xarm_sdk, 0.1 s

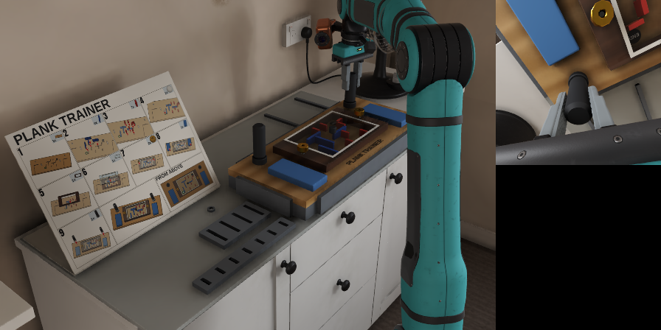R 742 -242 135, 0 0 -100, -16 99 0, 29. Camera -563 661 792, 79 -35 -50, -42 -91 -3
arm.set_servo_cartesian([742.3, -241.8, 135.0, 180.0, -0.1, -170.8])
arm.set_gripper_position(224)

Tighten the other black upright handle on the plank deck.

arm.set_servo_cartesian([742.2, -241.8, 134.4, 179.9, -0.1, -201.7])
arm.set_gripper_position(2)
